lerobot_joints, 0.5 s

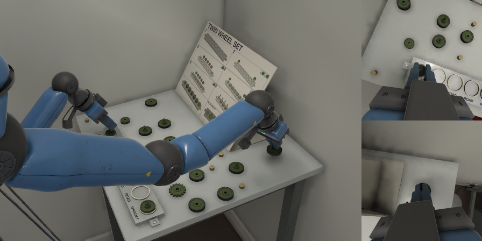R joints -11 48 49 2 -67 -5, 792 -73 859, 48 13 -87, 26 -97 0, 6. L joints 19 -16 139 7 -93 -12, 401 298 854, 50 4 -86, 9 -100 0, 18. Torso joints 601. Base. Camera 131 -711 1596, 38 71 -59, 87 -49 -4
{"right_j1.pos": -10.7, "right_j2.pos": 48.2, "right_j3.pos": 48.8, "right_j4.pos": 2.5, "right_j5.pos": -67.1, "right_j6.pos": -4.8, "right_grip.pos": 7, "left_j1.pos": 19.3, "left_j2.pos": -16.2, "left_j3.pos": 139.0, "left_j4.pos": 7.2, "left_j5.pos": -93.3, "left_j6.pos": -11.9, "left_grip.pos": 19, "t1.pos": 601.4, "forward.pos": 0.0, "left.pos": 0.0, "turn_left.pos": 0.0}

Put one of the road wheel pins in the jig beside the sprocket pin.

{"right_j1.pos": -14.4, "right_j2.pos": 31.6, "right_j3.pos": 84.0, "right_j4.pos": 0.4, "right_j5.pos": -85.8, "right_j6.pos": -0.7, "right_grip.pos": 0, "left_j1.pos": 16.0, "left_j2.pos": -6.1, "left_j3.pos": 135.7, "left_j4.pos": 5.0, "left_j5.pos": -102.4, "left_j6.pos": -8.8, "left_grip.pos": 59, "t1.pos": 601.5, "forward.pos": -0.1, "left.pos": 0.0, "turn_left.pos": 0.0}
